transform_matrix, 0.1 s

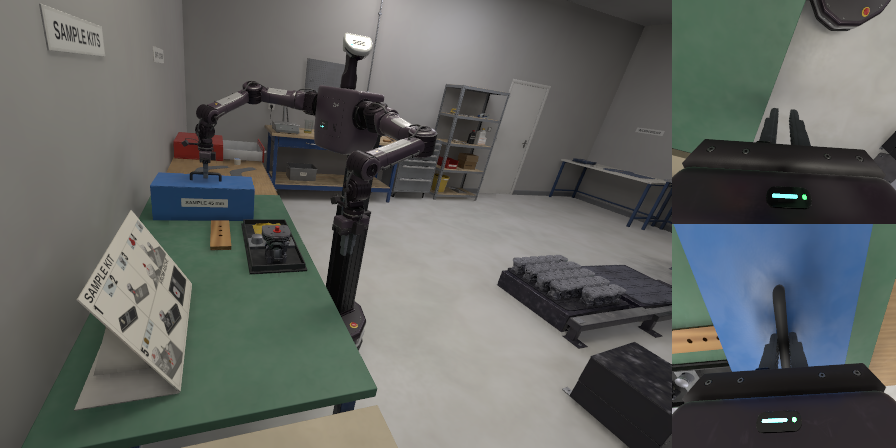R 561 -359 192, 0 0 -100, -38 -92 0, 14. L 428 520 182, 0 0 -100, -100 7 0, 15. Base. Camera 1112 1182 661, -63 -67 -38, -76 64 14
right matrix: 0.924 -0.382 0.000 0.561 -0.382 -0.924 0.001 -0.359 0.000 -0.001 -1.000 0.192; gripper: 0.014
left matrix: -0.070 -0.998 -0.001 0.428 -0.998 0.070 -0.004 0.520 0.004 0.001 -1.000 0.182; gripper: 0.015
base: 0.000 0.000 0.000

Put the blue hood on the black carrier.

right matrix: 0.921 -0.390 -0.001 0.561 -0.390 -0.921 0.000 -0.359 -0.001 0.000 -1.000 0.205; gripper: 0.000
left matrix: -0.070 -0.998 -0.002 0.429 -0.998 0.070 -0.004 0.520 0.005 0.001 -1.000 0.182
